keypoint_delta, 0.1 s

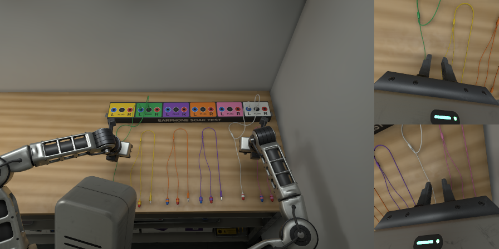R 249 899 492, 3 96 28, 100 -1 -9, 26. L -242 899 481, 4 96 28, 99 0 -16, 26. Base. Camera 977, 1 82 57, 100 -1 0

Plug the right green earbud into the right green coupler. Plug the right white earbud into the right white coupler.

R490502479492509443492509448 L490503476491509451491509444
